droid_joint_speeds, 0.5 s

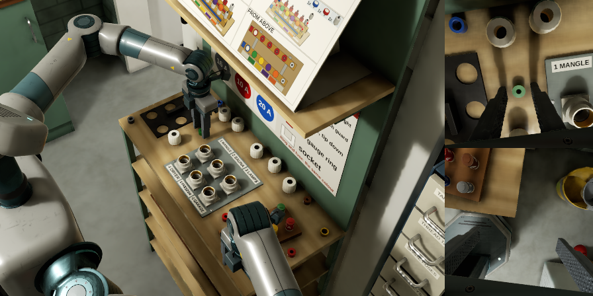R joints 104 68 -90 140 -77 94 -104, 387 -313 114, -1 0 -100, -5 -100 0, 128. L joints 91 39 -93 100 -90 87 -122, 619 205 20, 0 0 -100, -5 -100 0, 40. Torso joints 641. Base. Camera 54 -696 1202, 37 52 -77, 81 -59 -1

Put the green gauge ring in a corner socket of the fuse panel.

[0.00, 0.00, 0.00, 0.00, 0.00, 0.00, 0.00, 0.00, 0.00, 0.00, 0.00, 0.00, 0.00, 0.00, 0.00, 1.00, 0.000, 0.000, 0.000, 0.000]
